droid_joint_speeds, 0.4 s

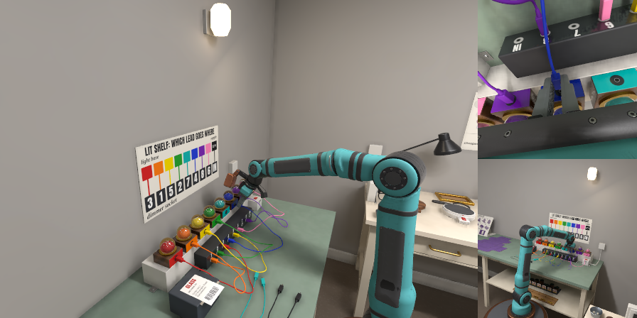R joints 3 0 107 11 48 -25, 740 -4 111, 42 12 -90, -28 96 0, 12. Camera 6 828 681, 64 -71 -29, -74 -67 1

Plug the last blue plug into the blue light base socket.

[-0.02, 0.06, -0.06, -0.01, 0.01, 0.02, 1.00]
